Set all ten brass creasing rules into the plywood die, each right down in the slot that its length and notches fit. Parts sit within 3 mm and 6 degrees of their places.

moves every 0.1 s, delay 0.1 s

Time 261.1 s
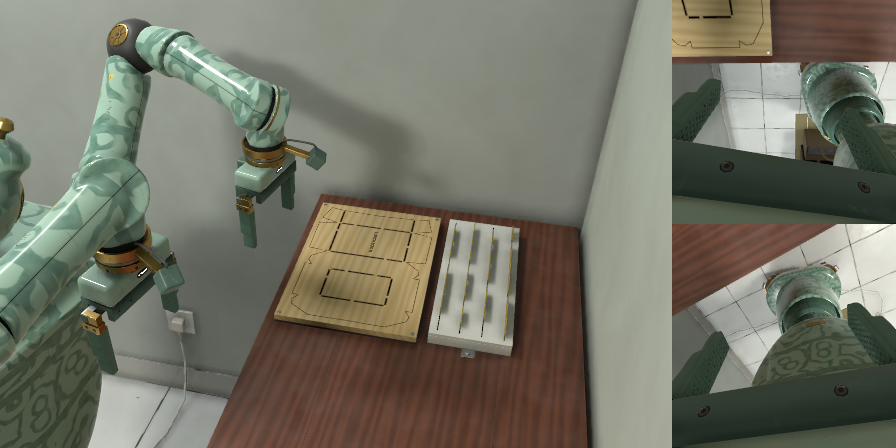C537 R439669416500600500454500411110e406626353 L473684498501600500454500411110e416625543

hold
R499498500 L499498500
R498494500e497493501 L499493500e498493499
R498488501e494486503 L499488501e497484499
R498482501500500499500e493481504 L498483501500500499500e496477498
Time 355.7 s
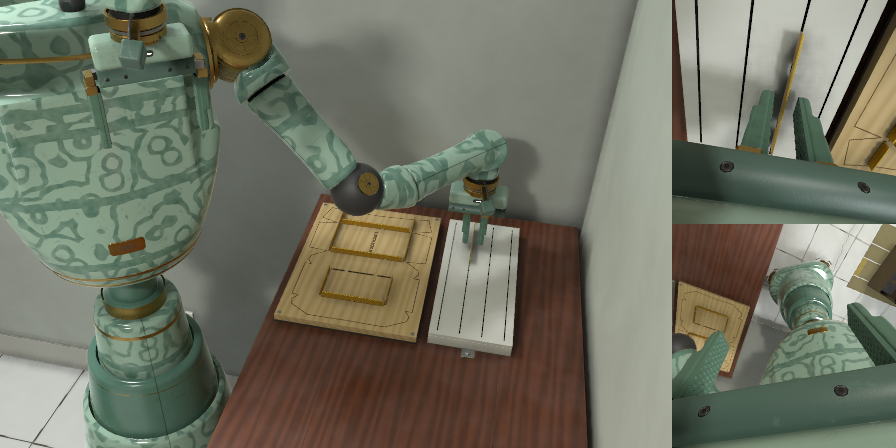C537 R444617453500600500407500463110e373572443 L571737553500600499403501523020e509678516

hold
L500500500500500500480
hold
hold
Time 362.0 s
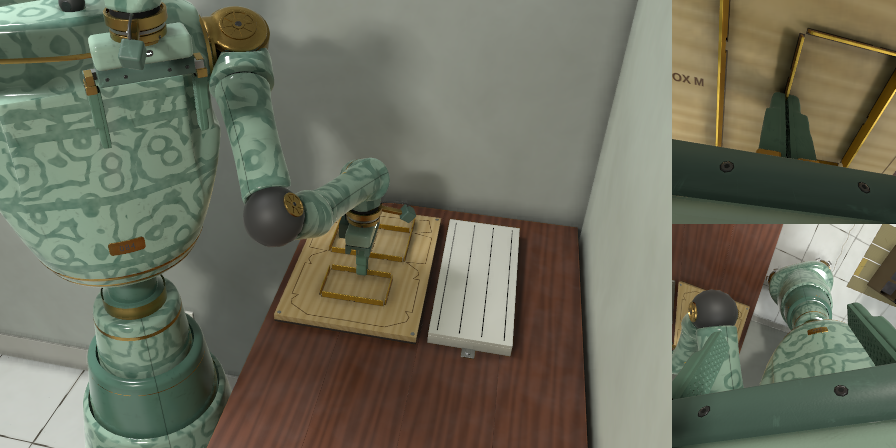C537 R444617453500600500407500463110e373572443 L513741534500600499478499403001e477664476

hold
hold
L499499501500500500506
L500494501
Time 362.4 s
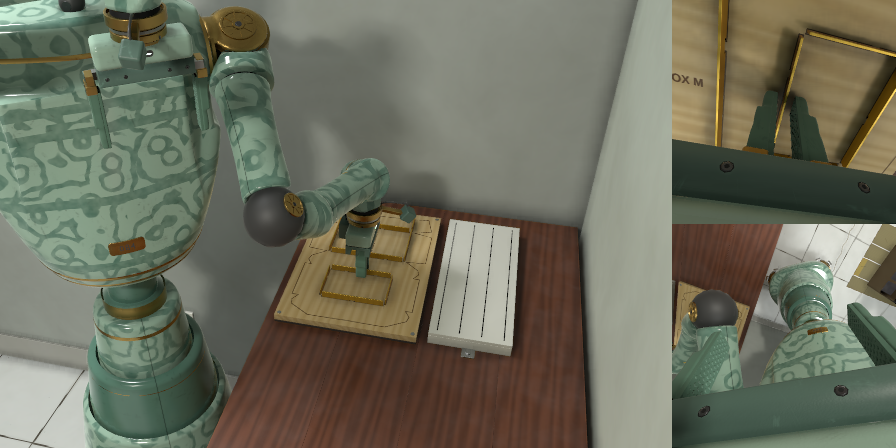C537 R444617453500600500407500463110e373572443 L513741534500600499478499403020e477664476

L501488500500500500530
L501484500
L502482500
L510474500
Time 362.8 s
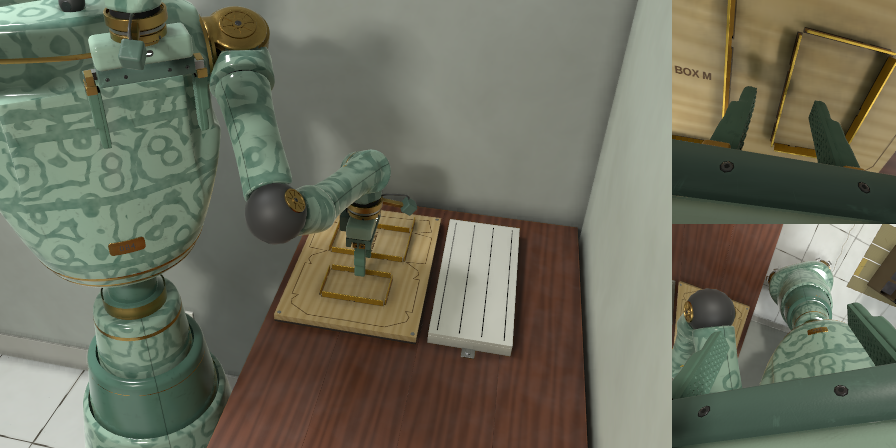C537 R444617452500600500407500463110e373572443 L513736534500600499478499403050e478662475

L520466500
L531465500
L539467500
L535476500
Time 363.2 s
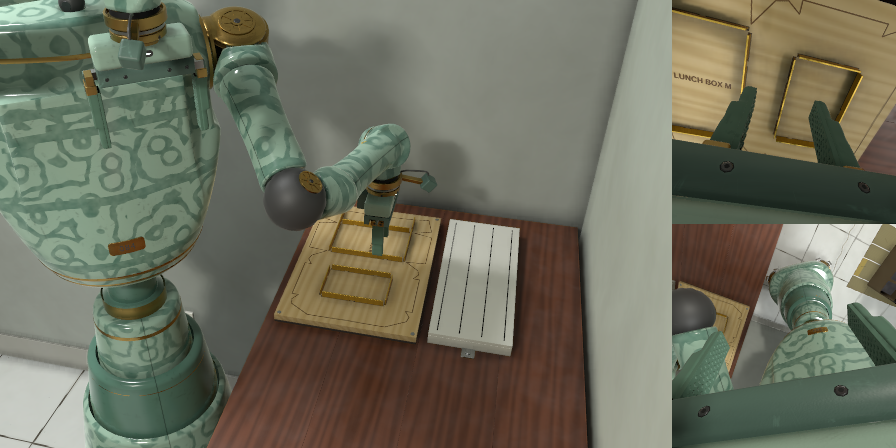C537 R444617452500600500407500463110e373572443 L524722534500600499478499403050e485654474

L524486501
L512494501
L504497500
hold
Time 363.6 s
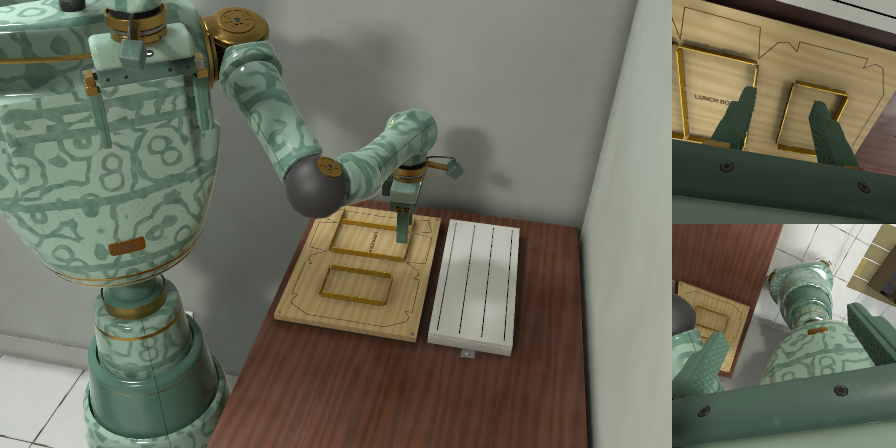C537 R444617453500600500407500463110e373572443 L533716534499600499478499403050e493650475

hold
hold
hold
hold
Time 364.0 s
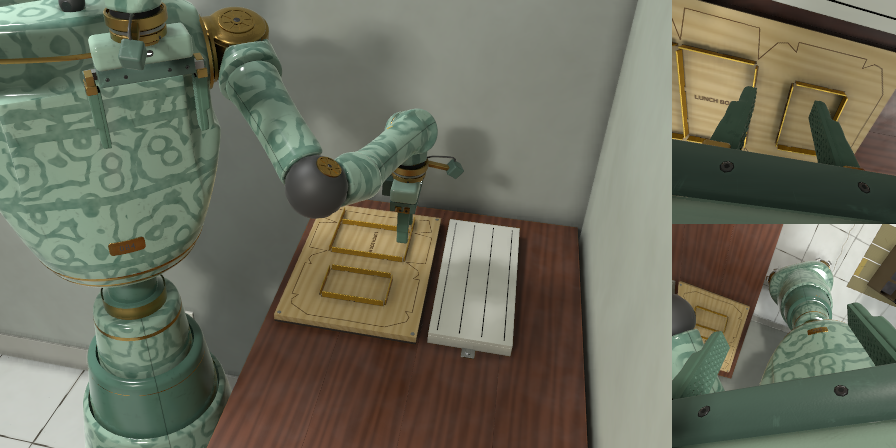C537 R444617453500600500407500463110e373572443 L533716534499600499477499403050e493650475

hold
hold
hold
hold
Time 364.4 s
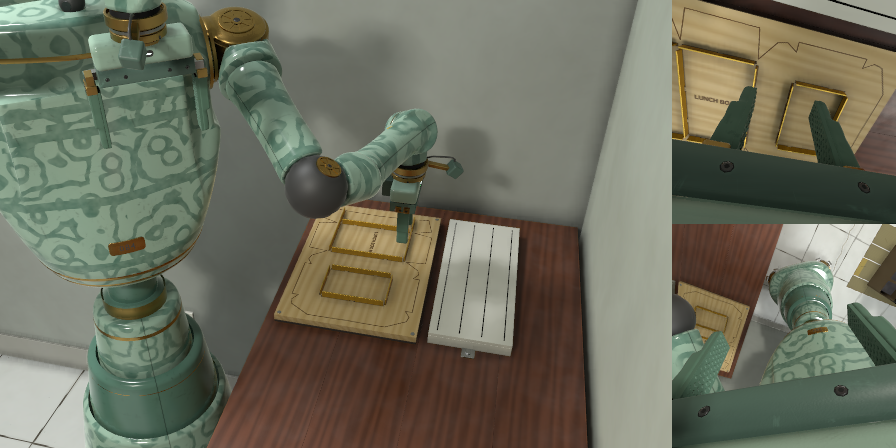C537 R444617453500600500407500463110e373572443 L533716534500600499477499403050e493650475

done
